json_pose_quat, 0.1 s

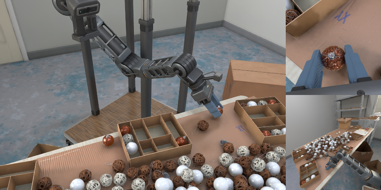R 196 715 36, -22 62 -75, 94 33 1, 39. Camera 933 980 626, -61 -54 -58, -66 75 0
{"arm": {"position": [0.196, 0.715, 0.036], "rotation": [0.287, -0.540, -0.764, -0.206], "gripper": 0.039}}

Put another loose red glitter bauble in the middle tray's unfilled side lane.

{"arm": {"position": [0.205, 0.711, 0.067], "rotation": [0.256, -0.516, -0.792, -0.201], "gripper": 0.036}}
